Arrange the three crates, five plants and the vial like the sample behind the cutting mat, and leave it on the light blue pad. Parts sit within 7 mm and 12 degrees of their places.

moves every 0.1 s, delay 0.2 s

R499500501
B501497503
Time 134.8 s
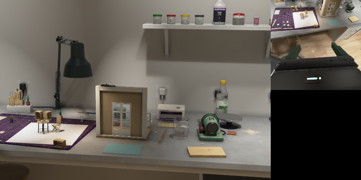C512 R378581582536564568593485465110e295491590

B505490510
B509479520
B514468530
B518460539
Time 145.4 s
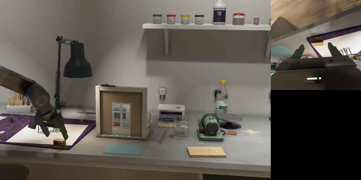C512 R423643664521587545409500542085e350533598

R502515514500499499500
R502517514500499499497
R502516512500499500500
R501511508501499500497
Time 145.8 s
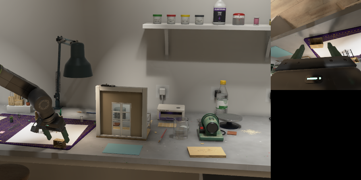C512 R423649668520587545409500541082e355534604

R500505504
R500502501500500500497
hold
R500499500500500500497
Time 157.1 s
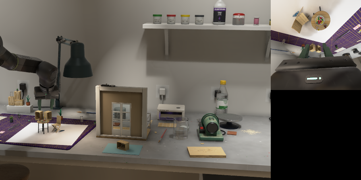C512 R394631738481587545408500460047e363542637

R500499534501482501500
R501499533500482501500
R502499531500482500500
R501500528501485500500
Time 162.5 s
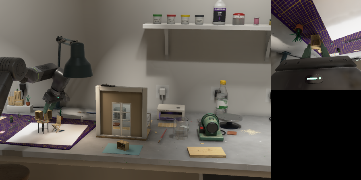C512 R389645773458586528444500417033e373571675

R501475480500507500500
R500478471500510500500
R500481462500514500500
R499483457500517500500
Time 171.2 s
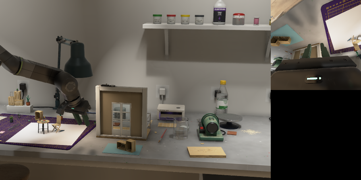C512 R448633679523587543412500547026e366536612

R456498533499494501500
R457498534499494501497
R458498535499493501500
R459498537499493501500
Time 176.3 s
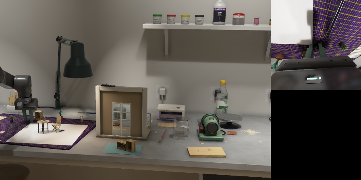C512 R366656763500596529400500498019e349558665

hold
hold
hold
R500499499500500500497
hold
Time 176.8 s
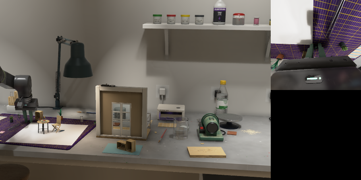C512 R366656763500596529400500498016e349558665

R500499499500500500497
hold
R500499499500500500497
hold
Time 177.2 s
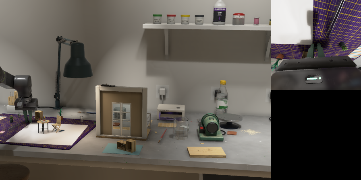C512 R366656763500596529400500498011e349558665

hold
R500496498
R500491497
R501486493
R502482488501501500500
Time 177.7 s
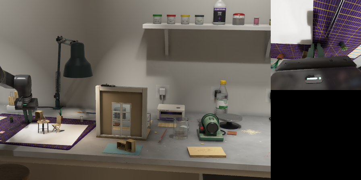C512 R366656763500596529400500498010e349557665

R505483478503501501500
R508487468504502501500
R511492457504502500500
R512497451504502499500
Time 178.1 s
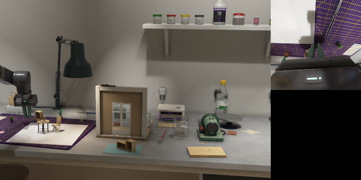C512 R367649757499595531400500499010e349552658

R514500448504503500500
R515501448504503500500
R516501448504503500500
R517501449503503500500
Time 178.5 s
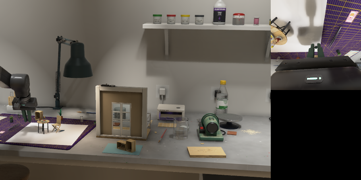C512 R372648737501593537400500502010e351543641

R522501450502503500500
R527501453502503499500
R532501458502503499500
R537501462501503500500
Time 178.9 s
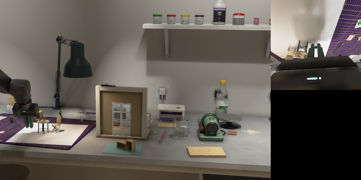C512 R381649713503591542400500507010e352537624

R542501466501503500500
R545501470502503500500
R547501472501503499500
R548501473501503499500
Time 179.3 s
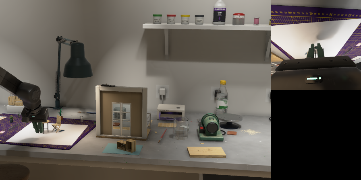C512 R396649698505589545401500511010e355535614

R549501474501502499500
R549501474502502500500
R549501475502503500500
R548501475501503499500
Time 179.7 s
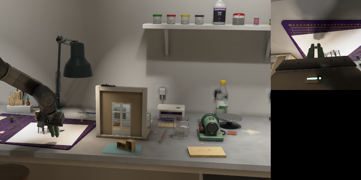C512 R419650685507588547401500515010e360535613

R548501475501502499500
R548501475502502499500
R549501475502503499500
R548501476502503499500
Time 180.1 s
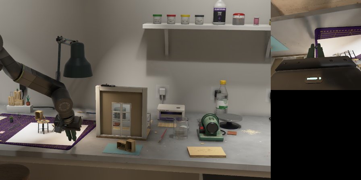C512 R440650673509587549402499518010e370537614

R548501476502503499500
R548500475502502499500
R547500476502502499500
R545500477502502499500
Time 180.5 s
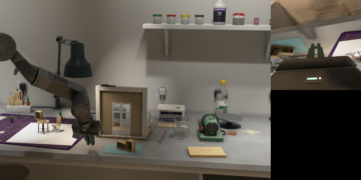C512 R462651662512585552403500522010e383540614

R540501479502502499500
R536500481502502499500
R531500485502502499500
R527501490501502499500
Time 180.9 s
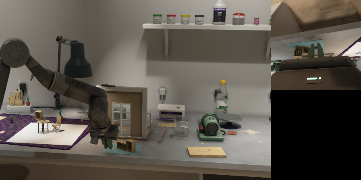C512 R481651653514583554403500525010e397546612

R521503496
R516504502
R511504506
R508504509
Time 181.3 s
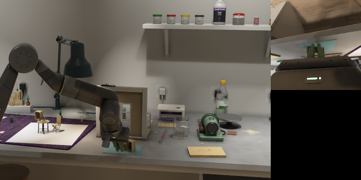C512 R492652649515582555404500527010e405550611

R506504509
R504503507
R502502504
hold
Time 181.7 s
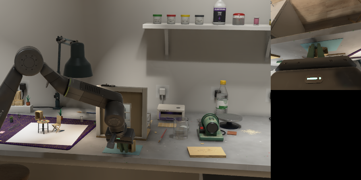C512 R496654653515582555404500527010e409553613

R500499500
R500499500
hold
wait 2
R499499500
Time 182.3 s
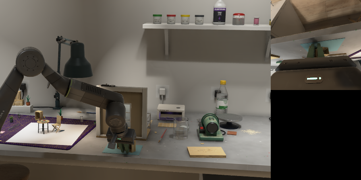C512 R497655653515582555404500527010e410554614

hold
R498499501
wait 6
R500500501
R501500502
R503499504
R504499506
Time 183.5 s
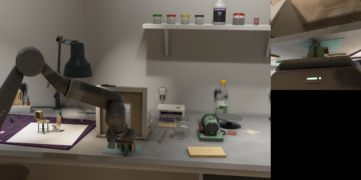C512 R496655654515582555404500527010e410554614

R503500506
R502501504
R502501503
R501500501501500500500
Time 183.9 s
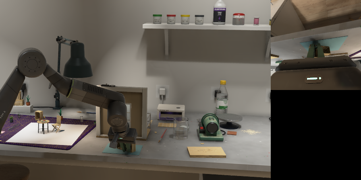C512 R498655656515582555404500527010e411555615

R500500500
hold
hold
hold
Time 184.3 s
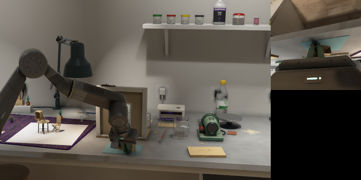C512 R499656657515582556404500527010e412556615

R499499500500500500504
hold
hold
hold
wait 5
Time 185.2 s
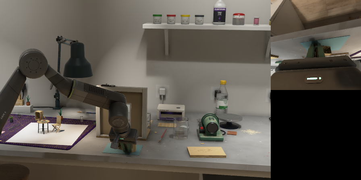C512 R499656657515582556404500527012e412556615

hold
R498499497
R497499494500500500494
R497498491500502501486
R496498491499505502500
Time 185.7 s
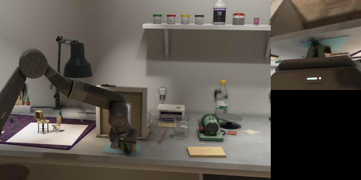C512 R499656657515582556404500527013e412556615

R496499494498509504500
R497500499497513506500
R498499501497515507500
R497499502497516508500
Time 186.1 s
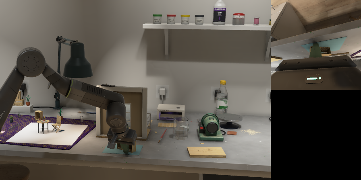C512 R497655653516583553406497534000e410554614

R497500501497516508500
R497500501497516507500
R497499501497516507500
R498499501498516507500
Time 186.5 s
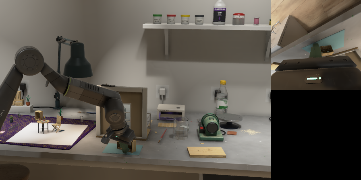C512 R497656654518587545418488555000e408553617

R498500502498516507500
R499500503499516506500
R501500504500514505500
R502500504501511504500
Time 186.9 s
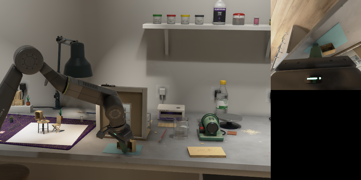C512 R496656654518591538435482574000e407553619

R503500504500507502500
R503499503
R502499502
R501499501
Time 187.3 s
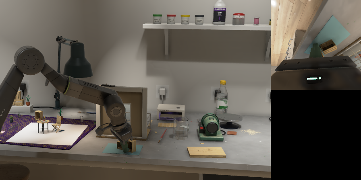C512 R497656656519592535450479584000e407554621

hold
hold
R498499498499498498500
R495499495498495495500
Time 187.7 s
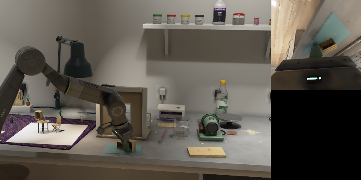C512 R498656657519592534450479584000e408554621

R494498494497494494500
R494497494496493494524
R494497494495493494500
R494497493495494494500
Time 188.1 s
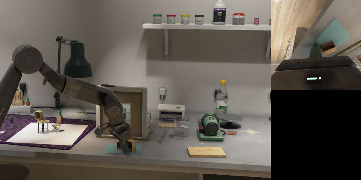C512 R496656655523592533443486581000e406553621

R495497494495494494500
R496497495496494495500
R497498497497496497500
R498499497
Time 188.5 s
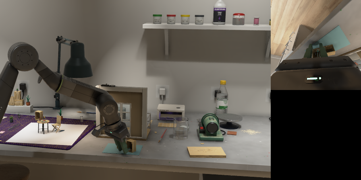C512 R494655652528592528434497575024e402550620

R499499499499499499500
R499499499
hold
hold
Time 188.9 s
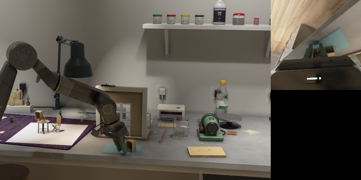C512 R494654652529592527432500573024e401549620

hold
R497496500
R494493501
R486491504500498500500
R477490509501496499500
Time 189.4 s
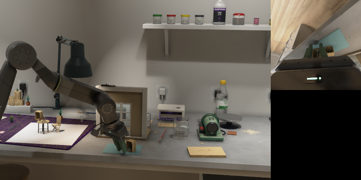C512 R493654652529592527432500573024e400549620

R466490516501495499500
R457492522501494499500
R453494525501493500500
R451496525501492500500
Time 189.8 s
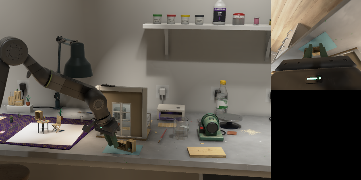C512 R482650657529591530428500569024e392545619

R450497525501492500500
R450496525501492499500
R450496525500492500500
R449497524500493500497
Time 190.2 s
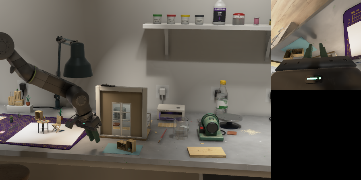C512 R463649667526591533421500562024e379540619

R449497523501493500497
R449497523501492500500
R449498522500492500500
R449498522500492500500
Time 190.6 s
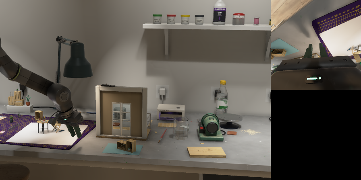C512 R439647679523590537414500551024e367537617

R449498522501492501500
R449498522501492501500
R449498523500492500500
R449498524500492501497
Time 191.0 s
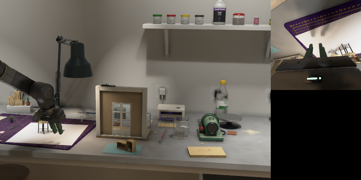C512 R417646689518590540409500541021e359535614

R451498525500492501500
R452498527500492501500
R454499531500492501500
R457499534500492500500
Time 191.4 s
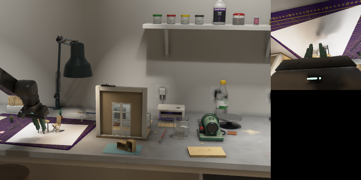C512 R395646700513590541404501530021e353534613

R462498539500491500500
R466498543499491501500
R471498547499491501500
R474498549499491501500
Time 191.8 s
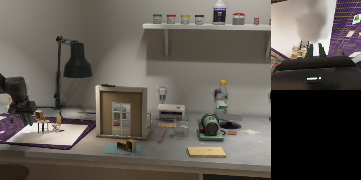C512 R377645716508591542402501517018e351536620

R476498549499492501500
R477498549498492500500
R478498550498491500500
R478498550497491500500
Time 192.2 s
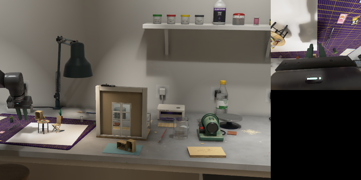C512 R367645734503592540400500506018e349540635

R479497549497491500500
R479497549496491500500
R480497548496491500500
R481498546496492500500
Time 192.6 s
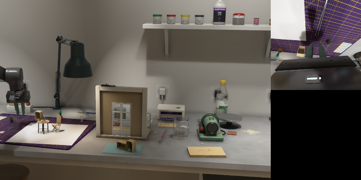C512 R357644759497594535400500491018e346549653

R483497542496492499500
R484497538496493499500
R487499532496494499500
R490502526497495500500
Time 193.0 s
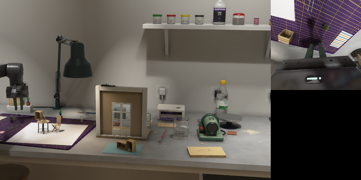C512 R350643777495596528402500480018e343563671

R493505519498497500500
R495508512499498500500
R497511507
R499512503
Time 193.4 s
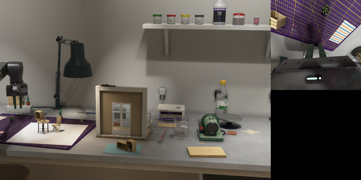C512 R345645789494597522404500473018e340578684

R500510501
R500507501
R500505500
hold
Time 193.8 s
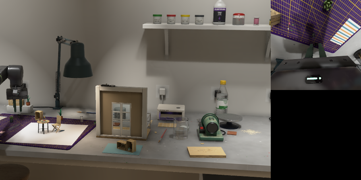C512 R344650792493597521404500472018e340582687

R500500499
hold
R501500500
hold
hold
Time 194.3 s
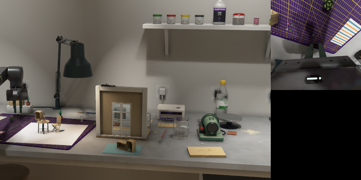C512 R344651792493597522404500472018e340582687

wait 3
R501499498
hold
R501498498
hold
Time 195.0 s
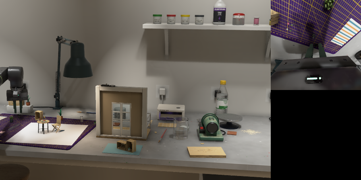C512 R344652792493597522404500472018e340583687

hold
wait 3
R500503500
R500507501
R500510502
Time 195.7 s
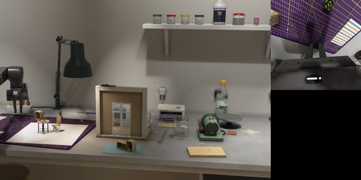C512 R344651792493597522404500472018e340582687

R500509502
R500507502
R500503501
hold
